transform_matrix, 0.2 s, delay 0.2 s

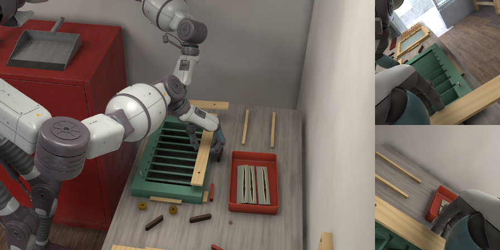R 736 62 78, 1 0 -100, 100 8 1, 31, tips 22 34 153, 34 86 154, 9 86 154. L 605 266 95, 0 1 -100, -7 100 1, 31, tips 21 -32 153, 33 -84 154, 9 -84 155. Base. Camera 986 -1156 1167, -19 76 -63, 97 24 -1
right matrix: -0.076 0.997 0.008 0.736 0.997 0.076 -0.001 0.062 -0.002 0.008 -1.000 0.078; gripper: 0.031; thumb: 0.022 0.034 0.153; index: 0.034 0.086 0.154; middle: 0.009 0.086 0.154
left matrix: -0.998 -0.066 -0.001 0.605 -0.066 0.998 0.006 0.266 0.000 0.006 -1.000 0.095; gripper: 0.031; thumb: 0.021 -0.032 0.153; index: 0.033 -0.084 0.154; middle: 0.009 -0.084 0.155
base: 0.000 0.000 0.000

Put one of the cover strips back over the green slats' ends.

right matrix: -0.076 0.997 0.006 0.735 0.997 0.076 0.007 0.061 0.007 0.006 -1.000 0.071; gripper: 0.017; thumb: 0.023 0.045 0.150; index: 0.033 0.079 0.153; middle: 0.009 0.080 0.152
left gripper: 0.016; thumb: 0.022 -0.046 0.150; index: 0.033 -0.078 0.153; middle: 0.008 -0.077 0.153
